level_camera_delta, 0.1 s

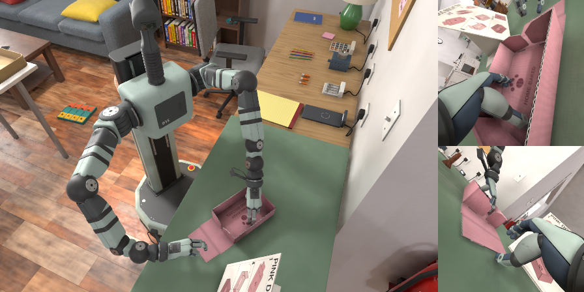R -78 1014 386, 63 77 8, 76 -64 10, 44, tips 13 12 105, 19 68 105, 6 68 106, -8 34 55. L 118 1032 547, 1 100 -3, -1 3 100, 81, tips 12 12 103, 20 -89 104, 6 -89 105, -8 -34 55. Base. Camera 1043, 0 76 65, 100 0 0

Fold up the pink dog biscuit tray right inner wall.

R501502503500502500501t500499500i500500500m500500500r500500500 L500515503504500501500t501498501i500500500m499499502r500500500 B500500500
